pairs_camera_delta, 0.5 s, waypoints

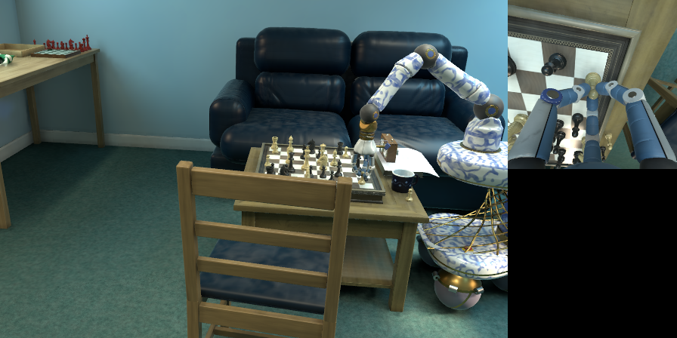R 446 16 1994, -3 93 37, -44 32 -84, 9, tips 0 -12 146, 12 7 146, -11 6 147. Base. Camera 839, 3 -93 -36

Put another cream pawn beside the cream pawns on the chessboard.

position x=-15 y=-76 z=+68 rotation rx=+0.2 ry=-7.1 rz=-2.6 grip=-9 thumb thumb_x=+0 thumb_y=+7 thumb_z=-4 index index_x=-9 index_y=-6 index_z=-5 middle middle_x=+10 middle_y=-6 middle_z=-6 | base forward=+0 left=+0 turn_left=+0.0
